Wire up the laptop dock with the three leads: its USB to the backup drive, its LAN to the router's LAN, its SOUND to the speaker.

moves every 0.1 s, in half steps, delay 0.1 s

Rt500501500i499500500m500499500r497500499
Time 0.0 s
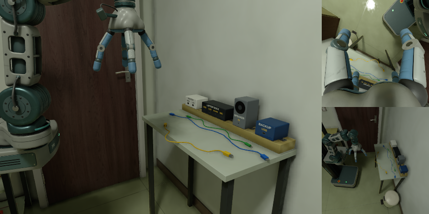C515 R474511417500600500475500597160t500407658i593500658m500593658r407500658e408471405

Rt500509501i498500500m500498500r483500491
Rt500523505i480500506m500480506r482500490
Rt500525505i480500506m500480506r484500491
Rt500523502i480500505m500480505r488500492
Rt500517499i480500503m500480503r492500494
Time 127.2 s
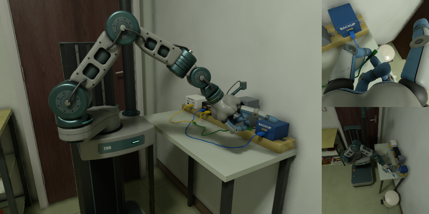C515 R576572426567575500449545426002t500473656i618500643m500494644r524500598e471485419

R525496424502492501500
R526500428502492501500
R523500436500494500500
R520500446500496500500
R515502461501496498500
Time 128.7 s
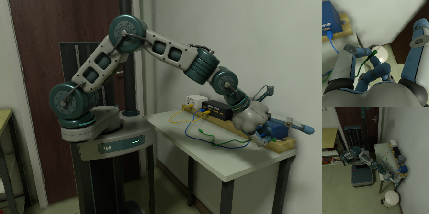C515 R584572406562578508461539417002t500473656i618500643m500494644r524500598e479490407

R508504532485470514500
R510504533481470513500
R508504534479468512500
R508502534479468512500
R508502534478470510500e523508520
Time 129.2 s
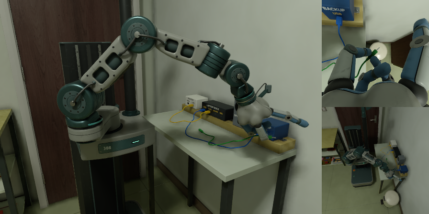C515 R586573414549587510483520404002t500473656i618500643m500494644r524500598e487490410

R505504542479472508500e516508527
R498504550479474506500
R489506559479478506500
R477506568478480503500
R464508577478480503500
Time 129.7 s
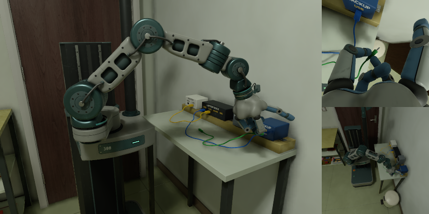C515 R585574426543590504503503400002t500473656i618500643m500494644r524500598e490491416

R456508580476480503500
R452508581476482503500
R448508582474482502500
R448508580473480499500
R448510580473478499500
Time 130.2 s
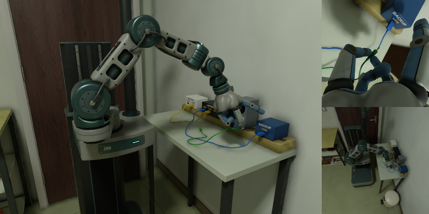C515 R572577449543590490523479405002t500473656i618500643m500494644r524500598e484486432

R452510581472478497500
R456510580470478494500
R463512578469478492500e505500569
R472512573470480490500e512504571
R486514563470480488500e518510573
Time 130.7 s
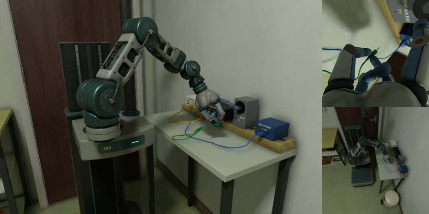C515 R561579469551583476538453420002t500473656i618500643m500494644r524500598e483486449

R499514552468480487500e520520574
R519514538470482484500
R535514527470484482500
R551512513472486482500
R559512507476488484500
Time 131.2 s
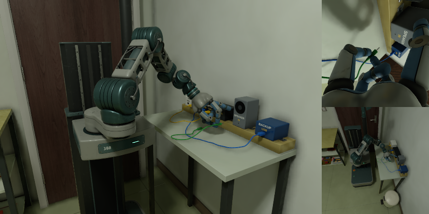C515 R568582478566566465541429443002t500473656i618500643m500494644r524500598e489495466

R558510502482490485500
R548506501487492487500
R534502501492496491500
R521500501
hold
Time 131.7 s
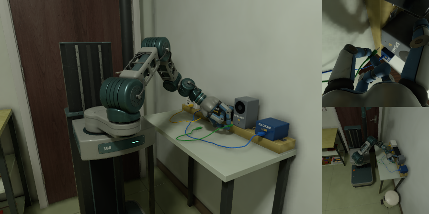C515 R579583478573556462537420453002t500473656i618500643m500494644r524500598e496502473

R502500501500498500500
hold
hold
hold
hold
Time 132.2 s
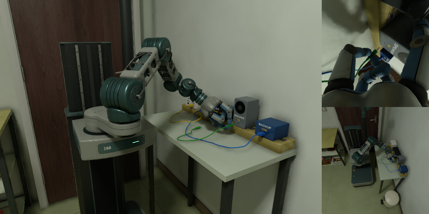C515 R579583478574556463538420453002t500473656i618500643m500494644r524500598e496502473

hold
hold
hold
hold
hold
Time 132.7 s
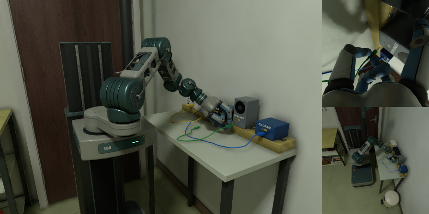C515 R579583478574556463538420453002t500473656i618500643m500494644r524500598e496502472

hold
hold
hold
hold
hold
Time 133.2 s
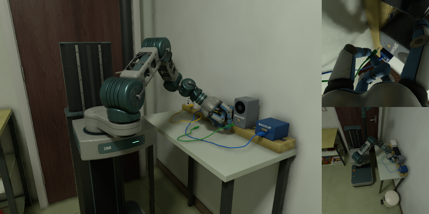C515 R579583478574556463538420453002t500473656i618500643m500494644r524500598e496502472

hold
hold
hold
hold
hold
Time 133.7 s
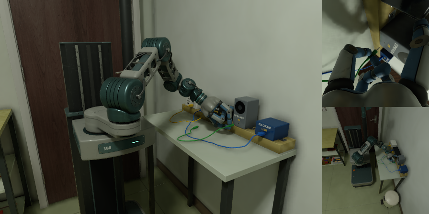C515 R579583478574556463538420453002t500473656i618500643m500494644r524500598e496502472

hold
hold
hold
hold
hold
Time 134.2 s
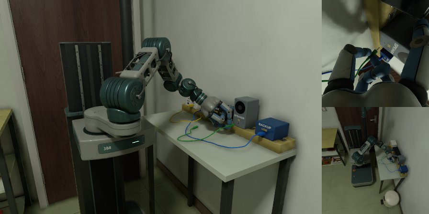C515 R579583478574556463538420453002t500473656i618500643m500494644r524500598e496502472

R504500501
R508500503
R513500506
R516498509
R516498509
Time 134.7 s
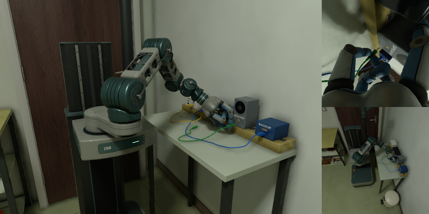C515 R582583480574556463538420453002t500473656i618500643m500494644r524500598e497502473

R513500506501500498500
R511500506
R511500506
R513500506
R511500506
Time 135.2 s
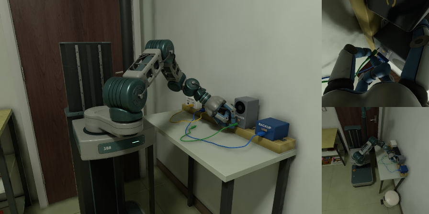C515 R585583481574556463537420453002t500473656i618500643m500494644r524500598e499504475

R511498506
R510498508
hold
hold
hold
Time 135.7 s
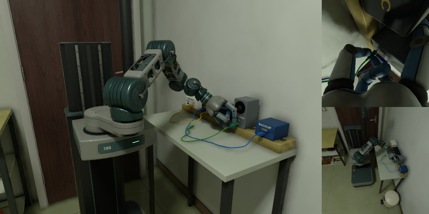C515 R586583482574556463537420453002t500473656i618500643m500494644r524500598e500504475

hold
hold
hold
hold
hold
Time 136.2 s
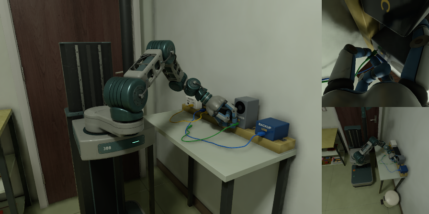C515 R586583482574556463537420453002t500473656i618500643m500494644r524500598e500504475

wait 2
R507498504
R509498505
R511498506
R513498506
R511498506501500498500
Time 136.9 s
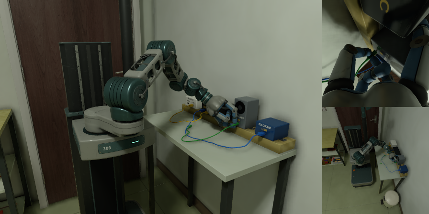C515 R587583482574556462538420454002t500473656i618500643m500494644r524500598e501504475

hold
hold
hold
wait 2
R511500506
R515500507
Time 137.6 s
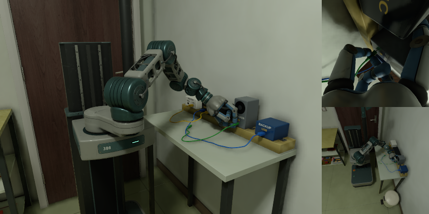C515 R587583482573556462538420454002t500473656i618500643m500494644r524500598e501504476

R516500509
R516500508
hold
hold
hold
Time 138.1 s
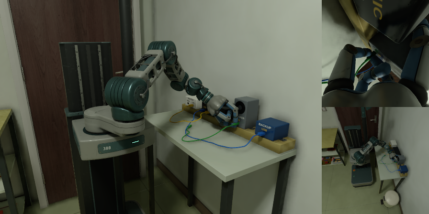C515 R588583483573556462538420454002t500473655i618500643m500494644r524500598e502505476

R506500502
R503500499
R499500497
R495500496
hold
hold
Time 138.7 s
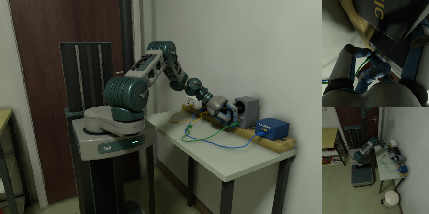C515 R587583483574556463537420454002t500474655i618500643m500495645r524500598e501505476

Rt500489501m500495495
Rt500483499m500493492
Rm500492491
Rt500485499m500492491
Rt500497500m500492491
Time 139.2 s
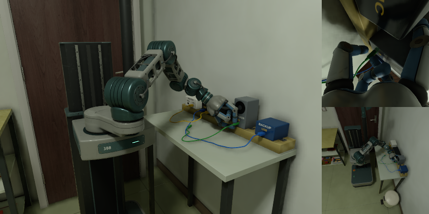C515 R587583482574556462537420453015t500458655i618500643m500492641r524500598e501505476

Rt500502501m500492492
Rt500505501m500493494
Rm500494497
Rm500495499
Rm500496500
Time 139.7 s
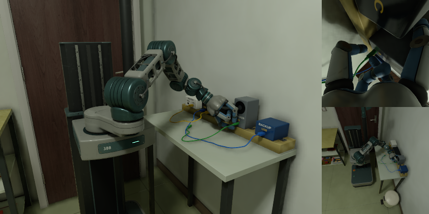C515 R587583482574556462537419453012t500459656i618500643m500490640r524500598e501504476

R499504502m500498501
Rm500499501
R499504502m500501500
R492500506m500501498
R482496509502500501500m500502498
R470482513505500504500m500502498
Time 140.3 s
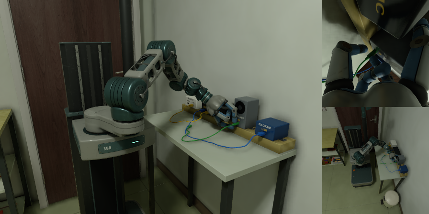C515 R586583483574556463537420453014t500459656i618500643m500492643r524500598e500504476

R463470511509500509500t500499501m500500498
R462464500518498516500t500498501m500499499
R468462489523498520500t500497501m500498500
R473464485527496521500t500498501m500499501
R477472486528494524500t500498501
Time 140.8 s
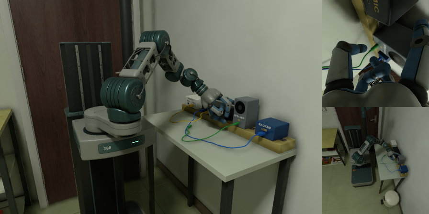C515 R577575484567569472547432444016t500456657i618500643m500492641r524500598e492491463

R477480486528494524500
R479484487528492524500
R477490492530490525500
R474496496530490525500
R473502499528490524500
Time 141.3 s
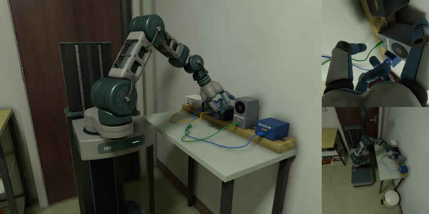C515 R571572482554584493561456434018t500455657i618500643m500492641r524500598e488483448

R472504501528488524500
R469508504528488524500
R468512508528486524500
R466516512528486524500
R465518511528486524500
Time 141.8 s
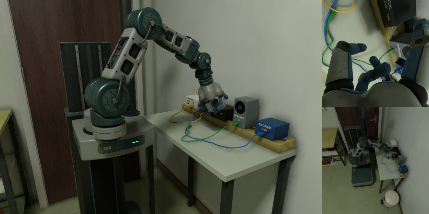C515 R562574484533592522575489435018t500455657i618500643m500492641r524500598e486481434

R464520513528484524500
R464520513526484523500
R463522515526484523500
R463522515528484524500
R466526514528484524500
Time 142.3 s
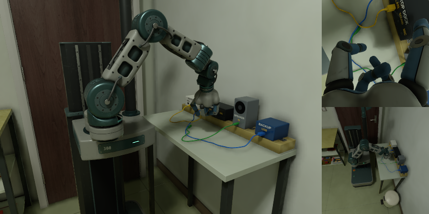C515 R551579489509588546583519447018t500455657i618500643m500492641r524500598e493485429

R468530513527482521500
R473534510523484518500
R480534508522488518500e550548489
R488528504515492513500e537542491
R494522500508494507500
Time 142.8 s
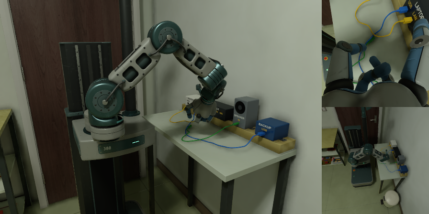C515 R544586492488577563583543464018t500455657i618500643m500492641r524500598e505495426

R496510501
hold
hold
hold
R508506509503494499500
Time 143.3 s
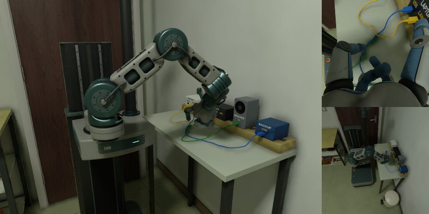C515 R543588492485575564583545467018t500455657i618500643m500492641r524500598e507497426

R514514521505486497500
R523522537505480497500
R527526547506476496500
R530530550508474496500
R528532549508472496500
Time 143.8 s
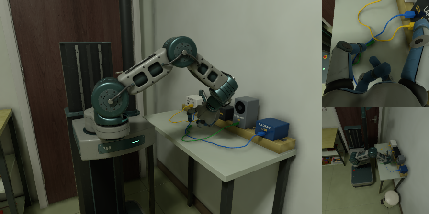C515 R548593500477573564588544482018t500455657i618500643m500492641r524500598e519507433

R520532540508474496500
R512530534505478497500
R503520524503484499500
R494512517
R488502511501504498500
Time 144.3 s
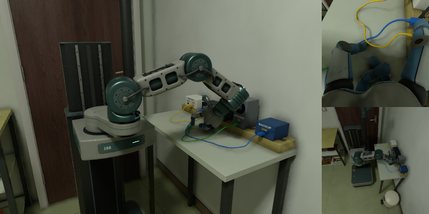C515 R551600509465571562590543502018t500455657i618500643m500492641r524500598e529516440

R484498505501512498500
R480496504500514500500
R478498503497514501500
R478502501495512503500
R477504499495510503500
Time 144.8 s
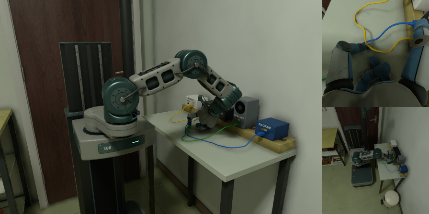C515 R547600511471571564590542494018t500455657i618500643m500492641r524500598e524512439

R478506495495510503500
R478506491495510503500
R482504492495508503500
R487504494
R494502498498502499500
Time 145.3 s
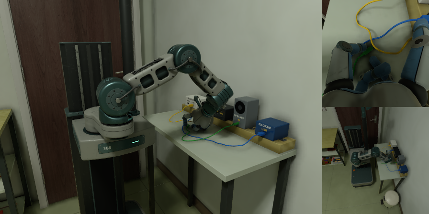C515 R541601509475573563588544484018t500455657i618500643m500492641r524500598e518508439

R499500497
R500498500500500500500
R500500500
hold
hold
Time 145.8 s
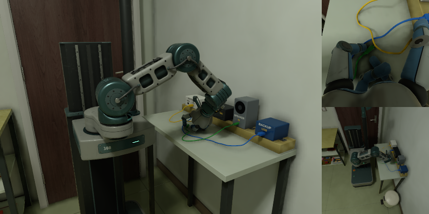C515 R541602509475574563588544483018t500455657i618500643m500492641r524500598e518508439

R497500501
R496500505500498500500e494506500
R493500508
R489500509500496500500
R491500508
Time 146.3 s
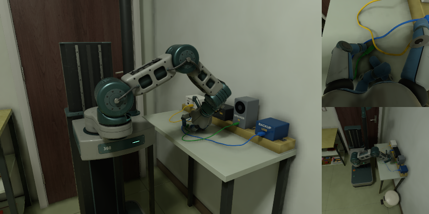C515 R540602510475574563588544484018t500455657i618500643m500492641r524500598e517508439

R494500506
hold
R497500501
hold
hold
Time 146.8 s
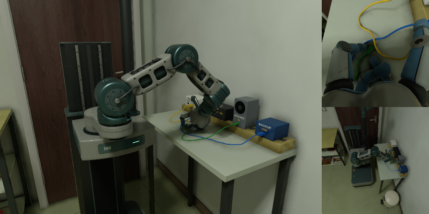C515 R539602511474574563589544485017t500455657i618500643m500492641r524500598e517508440

hold
hold
hold
R498498499497502495500
R498496499495504490500
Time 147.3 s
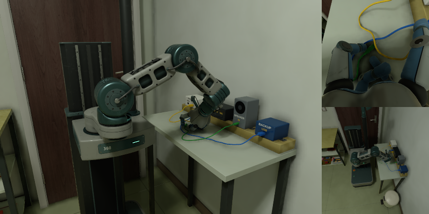C515 R539602511474574562589544485017t500455657i618500643m500492641r524500598e516508440

R498494499492506485500
R497492501491508482500
R497494501491508482500
R496496499494506485500
R498498499496504492500
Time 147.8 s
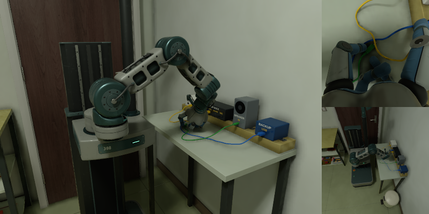C515 R539600511489580558593530477017t500455657i618500643m500492641r524500598e507500441

hold
hold
R500500500
Rt500510500
hold
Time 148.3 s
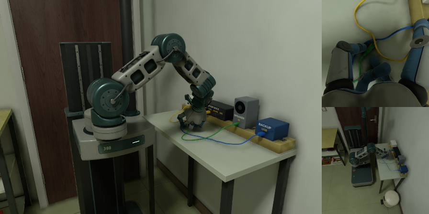C515 R539600511491581558593528475017t500455658i618500643m500492641r524500598e506500441

Rt500510500
hold
Rt500506499
hold
hold
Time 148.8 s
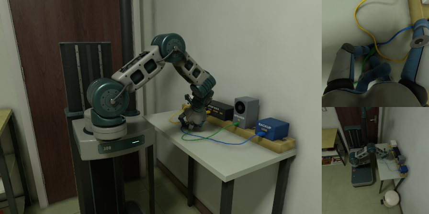C515 R539600511491581558593528475007t500466658i618500643m500492641r524500598e506500441

hold
Rt500500499
Rt500498499
Rt500496500
Rt500495501
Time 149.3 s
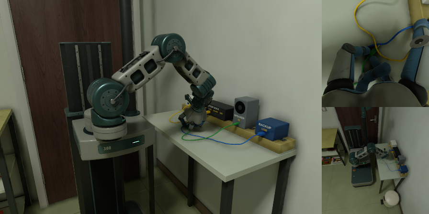C515 R539600511491581558593528475006t500466656i618500643m500492641r524500598e506500441

Rt500495502
Rt500499501
Rt500502500
Rt500506499
R499500502501498503500t500508499
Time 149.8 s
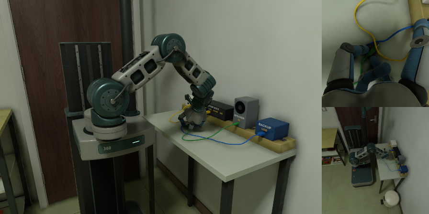C515 R539600511491581558593528475009t500464658i618500643m500492641r524500598e506500441

R500502506504494508500t500509498
R501506509506488515500t500506499
R504510512508484520500t500501500
R504510512508486520500t500496501
R503510509506488515500t500492500
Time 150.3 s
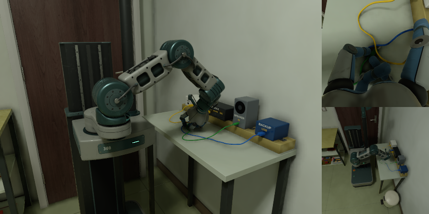C515 R539601513475576560590541486003t500469657i618500643m500490640r524500598e516507442

R502506507503494509500t500489500m500502502
Rt500490500
R500500500500500500500t500499500
Rt500505500
Rt500506500
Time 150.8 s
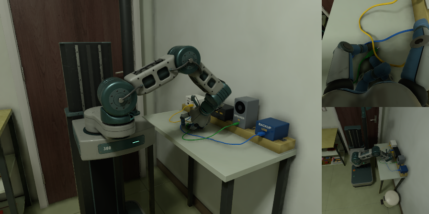C515 R539602514470574561589544490011t500461657i618500643m500492641r524500598e519510443

Rt500504500
Rm500500499
hold
Rm500499499
Rm500499500
R501500504m500500501
R502500507503500499500
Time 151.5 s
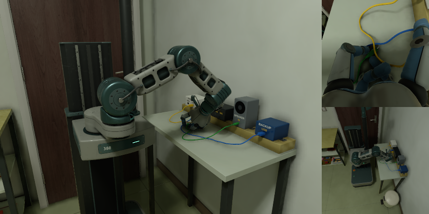C515 R539602514471574561589544490007t500465657i618500643m500491640r524500598e519509443

R504500508
R502500507503500499500
hold
hold
hold
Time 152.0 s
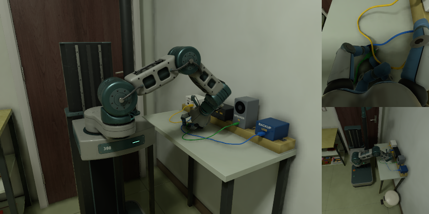C515 R539602516471573562590543490007t500465657i618500643m500491641r524500598e519510443

Rt500509500
hold
Rt500512500
Rt500516498
Rt500519496m500500499
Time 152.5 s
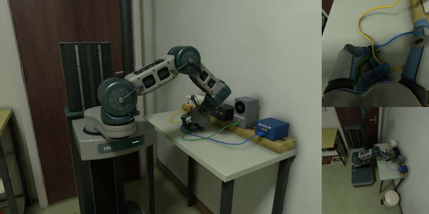C515 R539601516471573562589544491003t500470659i618500643m500492642r524500598e520510443

Rt500521493m500499498
Rt500521490m500497496
Rt500518489m500494494
Rt500514491m500491493
Rt500512491m500489492
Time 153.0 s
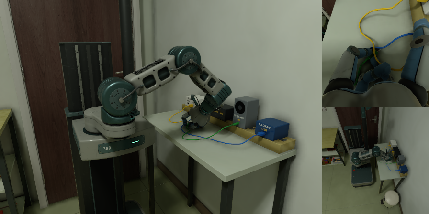C515 R539601516470572562589544491002t500474658i618500643m500495643r524500598e520510443

Rt500513490m500490494
Rt500514491m500491495
Rt500516493m500491496
Rt500517495
Rt500517498m500489493
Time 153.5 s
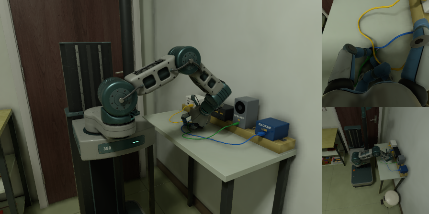C515 R539601516471573562589544491002t500472655i618500643m500494643r524500598e520510443

R500504500
R500504500
R501504498
R501502496
R499502489500504500500
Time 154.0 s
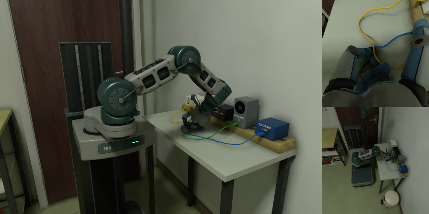C515 R539601515471573562589544491002t500474659i618500643m500494646r524500598e519509443

R499502483500508500500
R498500474498512499500
R496500469498516499500
R497500463500522500500
R499500458500526500500
